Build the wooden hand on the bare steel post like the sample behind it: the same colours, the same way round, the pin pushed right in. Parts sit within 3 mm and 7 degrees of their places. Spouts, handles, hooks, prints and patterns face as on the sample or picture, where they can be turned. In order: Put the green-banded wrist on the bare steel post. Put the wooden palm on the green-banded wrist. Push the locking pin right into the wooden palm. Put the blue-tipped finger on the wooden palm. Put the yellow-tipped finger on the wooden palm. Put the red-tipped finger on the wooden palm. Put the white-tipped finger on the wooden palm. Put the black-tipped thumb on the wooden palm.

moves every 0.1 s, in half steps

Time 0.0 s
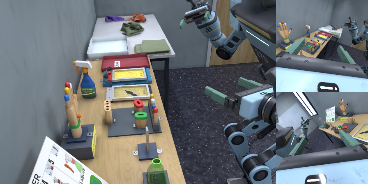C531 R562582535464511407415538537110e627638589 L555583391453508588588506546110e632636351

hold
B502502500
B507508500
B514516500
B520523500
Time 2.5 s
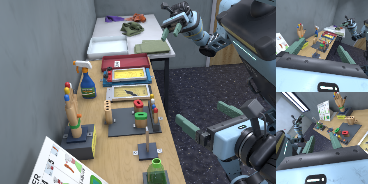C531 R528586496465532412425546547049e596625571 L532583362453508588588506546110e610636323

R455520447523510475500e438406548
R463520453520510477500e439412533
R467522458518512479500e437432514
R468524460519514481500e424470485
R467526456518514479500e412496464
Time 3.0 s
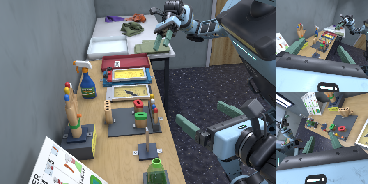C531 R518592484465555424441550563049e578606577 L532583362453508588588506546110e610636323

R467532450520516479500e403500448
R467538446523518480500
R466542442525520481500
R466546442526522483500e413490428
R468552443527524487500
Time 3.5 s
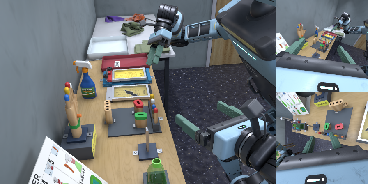C531 R509604468465576445463543583049e552606560 L532583362453508588588506546110e610636323

R471556444528524489500
R472562446527524491500
R473566450527526493500
R476572453528526497500
R477572457527524499500
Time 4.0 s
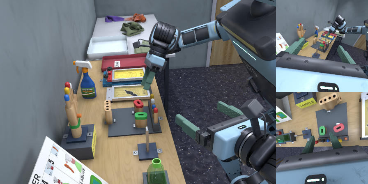C531 R501623454462589476487520597049e537607537 L532583362453508588588506546110e610636323

R481572462527524499500e471492432
R485566467526524502500e470472440
R490552476522518501500e476470453
R495538485515512501500e482474466
R497520492509508501500e489484480
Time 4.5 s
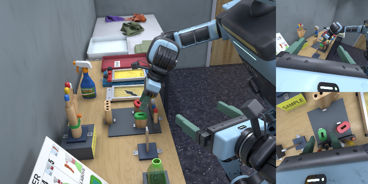C531 R498637447459591502504500600049e530602522 L532584362453508588588506546110e610636323

hold
hold
hold
R500502500
hold
R500502500
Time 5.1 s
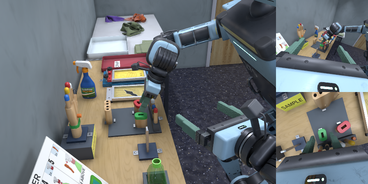C531 R498637447459591502505500600049e529601521 L532583362453508588588506546110e610636323

hold
hold
R500512500500500500494
R502526499
R502542499
R499550498
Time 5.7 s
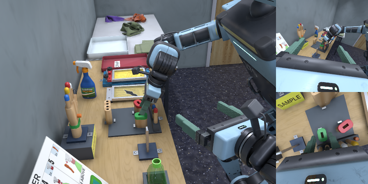C531 R498643447459591502505500600043e530604522 L532583362453508588588506546110e610636323

R500546500500498500500
R500530500500498500487
R500518500
R500512500
hold
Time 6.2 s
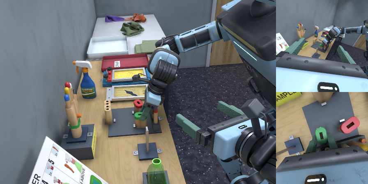C531 R498649447459591502504500600033e532607522 L532583362453508588588506546110e610636323

R502512499500500500495
hold
hold
R500500500499500498500
R500482500
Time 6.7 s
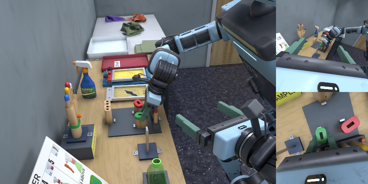C531 R498649447459591502504500600033e532607522 L532584362453508588588506546110e610636323

R499454498500496500500
R502434493500490500500
R503442484500482500500
R505458477500472500500
R506472473500466500500
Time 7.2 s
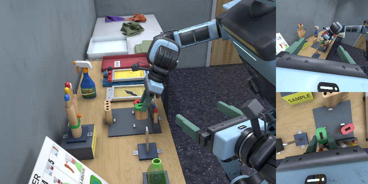C531 R499635443459591495487500599033e529600521 L532583362453508588588506546110e610636323

R508478472498462501500
R508480472498462501500
R508480472500462500500
R508480472500462500500
R508480472498462501500e496482499
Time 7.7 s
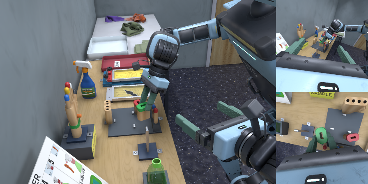C531 R501630435464591480452500588033e528597521 L532583362453508588588506546110e610636323

R508480472498462501500e496480499
R510480473500462500500
R510480473500462500500
R508480474500464500500
R510482473498464501500
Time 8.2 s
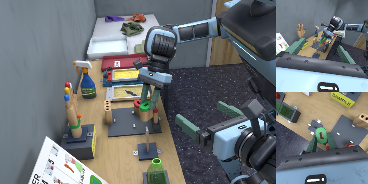C531 R503624428473591468424500565033e527593520 L532583362453508588588506546110e610636323

R510482473498462501500
R510480473500462500500
R510478473500462500500
R508480474500462500500
R509482476500462500500
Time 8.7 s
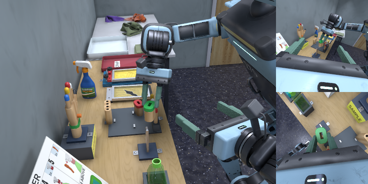C531 R506619420486591461406501534033e526590516 L532583362453508588588506546110e610636323

R511484475498462501500
R510488478498462501500
R509496482500464500500
R507502489501466502500
R504508494501472502500
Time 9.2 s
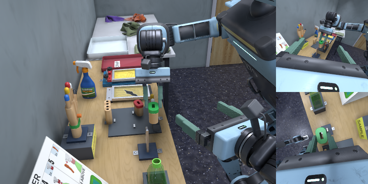C531 R508618416500591458400500500033e525589511 L532583362453508588588506546110e610636323

R503510497500480500500
R502508499
R500504500500498500500
hold
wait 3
R501498502
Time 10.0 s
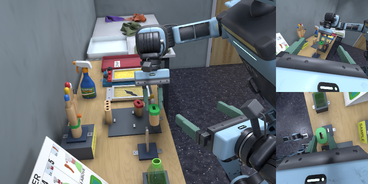C531 R509619415503591458400500494033e525590511 L532583362453508588588506546110e610636323

hold
hold
R500498500
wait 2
R489502493500498500500
R480506485
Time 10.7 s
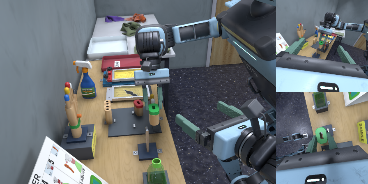C531 R508619415503591458400500493033e525590510 L532583362453508588588506546110e610636323

R473510482
R471510482
R481512487
R492514494
R497520499
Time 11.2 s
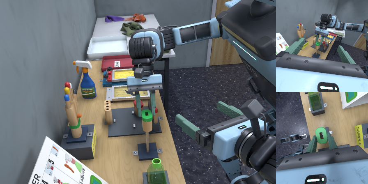C531 R502623411503591458400500493033e525590505 L532583362453508588588506546110e610636323

R500526500
R500540500
R500556500
R500572500
R500578500
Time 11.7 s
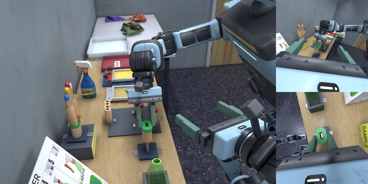C531 R502636411503591458400500493033e527597506 L532583362453508588588506546110e610636323

R500568500
R500552500
R500534500
R502522499
R502510499
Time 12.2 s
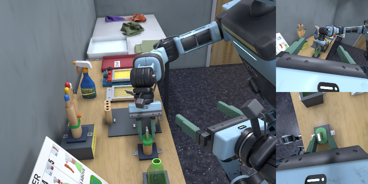C531 R502648411503591458400500493033e529603506 L532583362453508588588506546110e610636323

hold
hold
R501504502500500500510
R501502502
hold
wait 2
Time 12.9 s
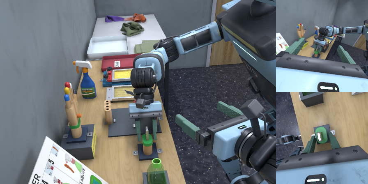C531 R502649411503591458400500493043e529604506 L532583362453508588588506546110e610636323

R499486503
R497472509499500498506
R482456527496500499500
R465450547491500499500
R447460564485498499500
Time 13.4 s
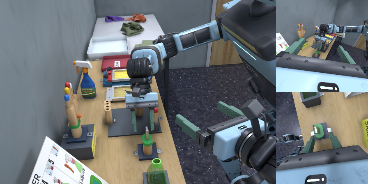C531 R499640417503589455400500493049e528600512 L532583362453508588588506546110e610636323

R433476573482496497500
R428486576480498498500
R428488574480498498500
R426488577480498498500
R426490577480498498500
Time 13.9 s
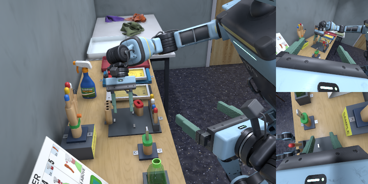C531 R479635438506580440400500491049e531601525 L532583362453508588588506546110e610636323

R430494574480496498500
R434496568480496498500
R448504553483498499500
R467512534487498500500
R484512516
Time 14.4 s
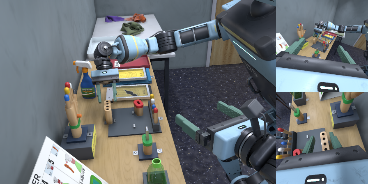C531 R464636455509568427401500488049e530601525 L532583362453508588588506546110e610636323

R495506504
hold
hold
R500508500
R500518500
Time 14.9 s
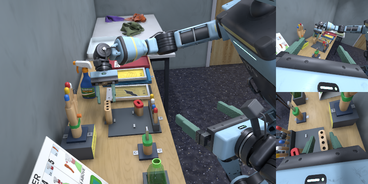C531 R464638455509568427401500488049e530601524 L532583362453508588588506546110e610636323

R502532499
R500540500
R500536500
R499524498500500500473
R499512498
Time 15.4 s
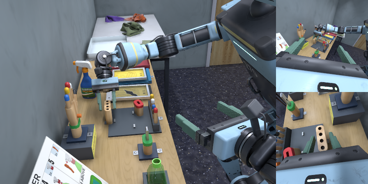C531 R464646455509568427401500487039e531605522 L532583362453508588588506546110e610636323

R500506500
hold
R500502500500500500495
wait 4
R500490500
R502474499
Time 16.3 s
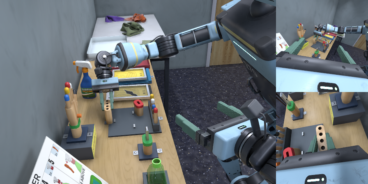C531 R464645455509568427401500487025e531605522 L532583362453508588588506546110e610636323

R506450492
R515436480500502500500
R535438459
R554448440
R562456427497502499500
